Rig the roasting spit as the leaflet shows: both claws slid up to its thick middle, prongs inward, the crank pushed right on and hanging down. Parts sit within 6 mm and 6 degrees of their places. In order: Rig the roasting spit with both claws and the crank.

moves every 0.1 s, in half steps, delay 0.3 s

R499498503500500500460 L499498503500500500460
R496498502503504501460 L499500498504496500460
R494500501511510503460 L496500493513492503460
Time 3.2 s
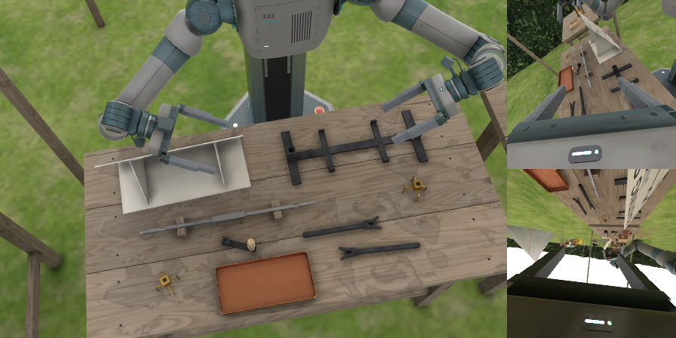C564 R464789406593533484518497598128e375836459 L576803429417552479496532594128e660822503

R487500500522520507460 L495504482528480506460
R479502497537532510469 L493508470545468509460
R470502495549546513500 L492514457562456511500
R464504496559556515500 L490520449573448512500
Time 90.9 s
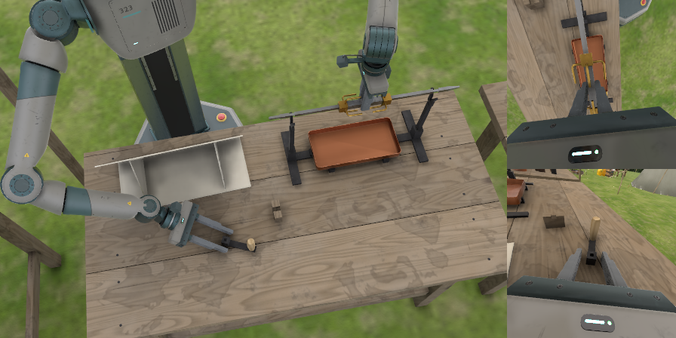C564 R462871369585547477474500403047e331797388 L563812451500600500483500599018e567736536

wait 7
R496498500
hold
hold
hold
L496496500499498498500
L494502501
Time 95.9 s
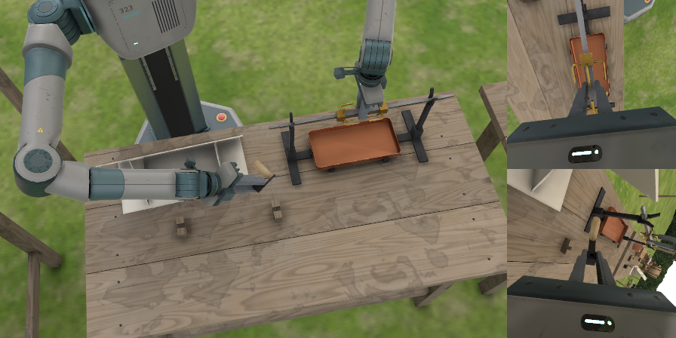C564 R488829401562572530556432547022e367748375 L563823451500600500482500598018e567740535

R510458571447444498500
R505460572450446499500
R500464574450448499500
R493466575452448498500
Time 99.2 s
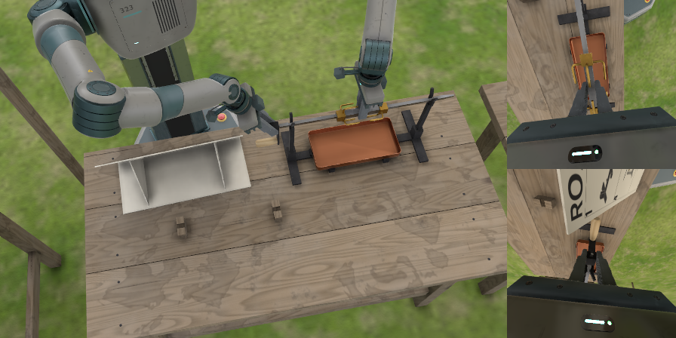C564 R498823440546588508482500598022e407718394 L563823451500600500482500598018e567740535

hold
R499496503500500500522 L494498501500500500511
hold
R496498500 L496498502
hold
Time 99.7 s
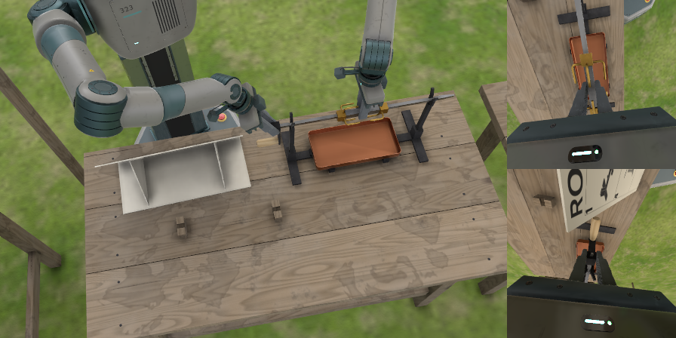C564 R499823440546588508482500598023e408718394 L563823451500600500482500598018e567740535

hold
hold
R494494501 L496492502
R489486501 L496482502
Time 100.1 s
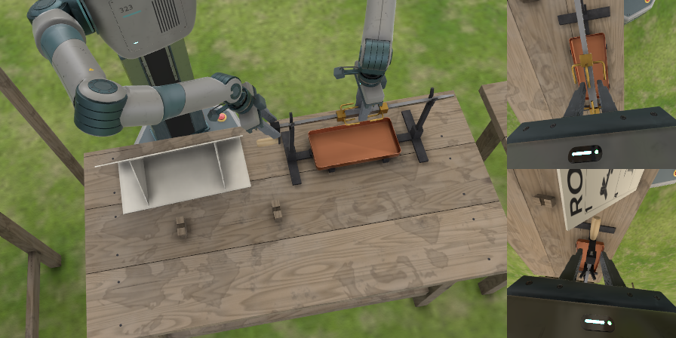C564 R499823440546589508482500598044e408718394 L563823451500600500482500598029e567740535

R482470500499500498500 L496464502
R474450498501502497500e469464496 L496444502
R463428494504504491526e444456486 L497424499498500496500
R453408491509508482500e411460471 L498408496493500490500
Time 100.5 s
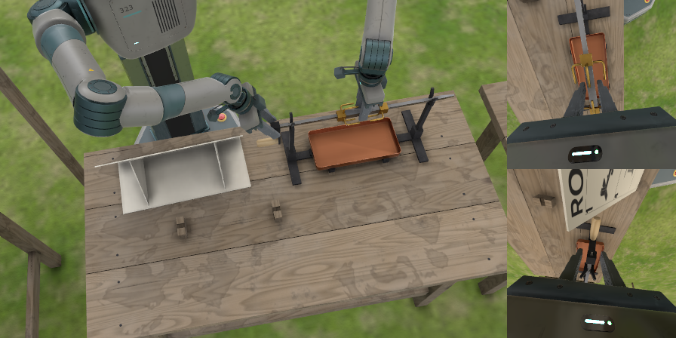C564 R498822440546589508482500598044e407717394 L563822451500600500482500598029e567740535

R445394485512512471500e377482453 L500400491484500477540
R442388483514514461500e355514439 L502398481474500462540
R447396484513514460500e360538441 L502400474467500449530
R459418485511512465500e386546453 L504404469464502442500
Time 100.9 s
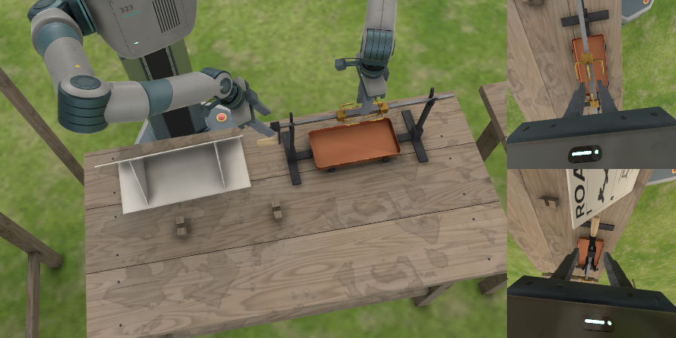C564 R493811439551585509485499599070e394711390 L563811451503600498482502598029e567735538

R473444491508510476500e424538469 L503416471465502444500
R487472496504506487500e461522484 L503432476472502454500
R496488500 L502452486482500469500
L500472491489500483500
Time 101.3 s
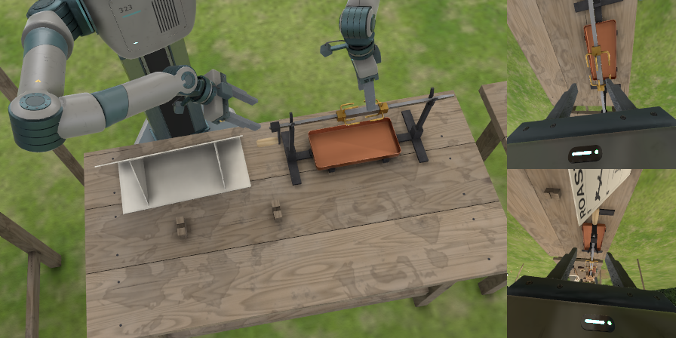C564 R485795436568572510492494600070e374716382 L564795447530594481487524596070e566731542

L498486496496500493500
hold
hold
hold
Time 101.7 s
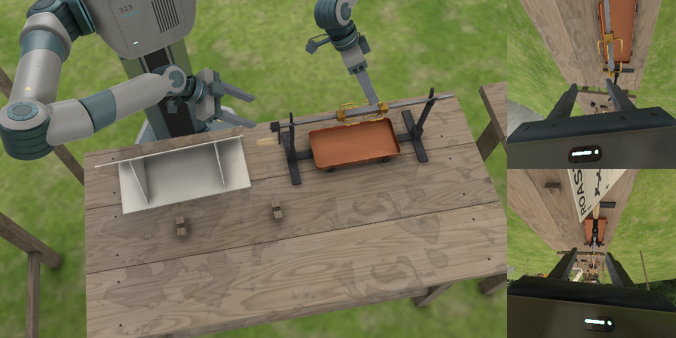C564 R484793435571570509494493600070e372717381 L565788444545584471492536593070e566730542

hold
L496498502
hold
R496498502
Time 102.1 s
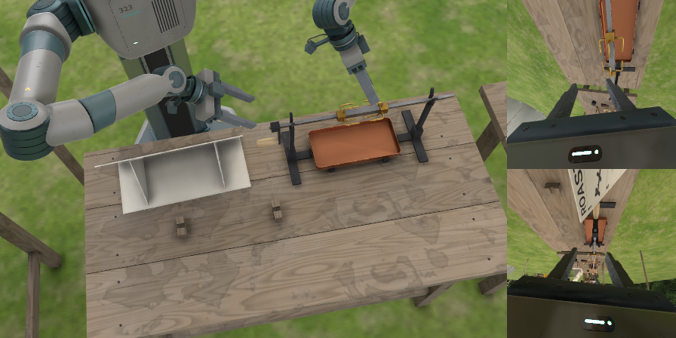C564 R484793435571570509494493600070e372717381 L564787444546584471493536593070e566730542

hold
hold
hold
hold
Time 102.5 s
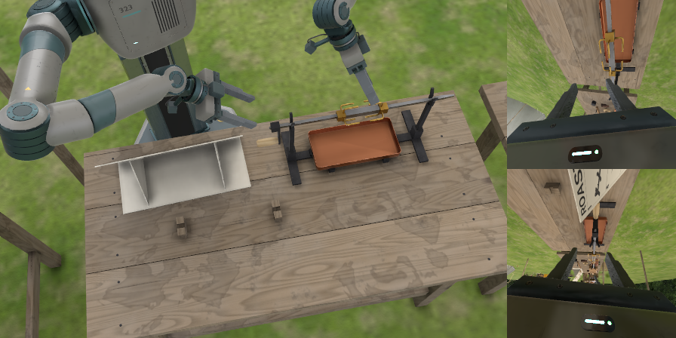C564 R484793435571570509494493600070e372717381 L564787444546584471492536593070e566730542

hold
hold
hold
hold
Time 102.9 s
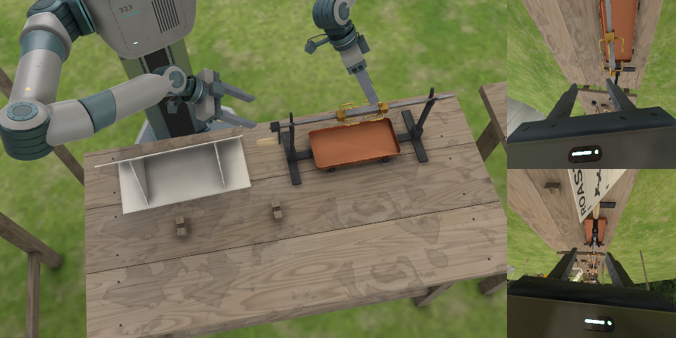C564 R484793435571570509494493600070e372717381 L564787444546584471492536593070e566730542

done
